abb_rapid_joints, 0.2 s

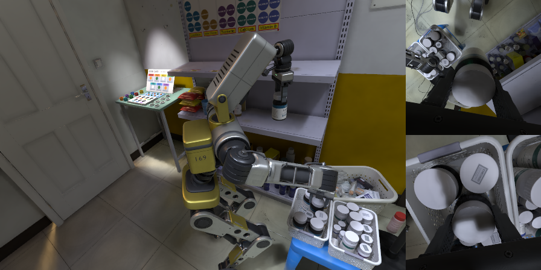R joints 70 5 -122 53 93 -51 3, 482 -65 533, 0 0 -100, 77 -64 0, 56. L joints 133 39 -93 105 -51 104 -111, 338 136 1070, 0 0 -100, 3 100 0, 56. Torso joints 277. Base. Camera -39 -668 1448, -1 85 -53, 98 -9 -15
T_ROB_R: MoveAbsJ [70.2,5.3,-122.0,53.2,93.2,-51.2,2.5], vmax, fine, tool0;
T_ROB_R: g_MoveTo 55.6;
T_ROB_L: MoveAbsJ [133.3,38.5,-92.9,104.9,-50.7,103.6,-111.1], vmax, fine, tool0;
T_ROB_L: g_MoveTo 55.8;
Set_torso [277.0];
Set_base [0.0,0.0,0.0];

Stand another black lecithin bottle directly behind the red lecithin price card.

T_ROB_R: MoveAbsJ [79.4,9.9,-121.7,66.1,93.6,-54.9,8.2], vmax, fine, tool0;
T_ROB_R: g_MoveTo 45.3;
T_ROB_L: MoveAbsJ [136.0,38.2,-96.1,104.5,-49.4,102.3,-96.6], vmax, fine, tool0;
T_ROB_L: g_MoveTo 45.7;
Set_torso [276.1];
Set_base [-0.1,0.0,0.0];
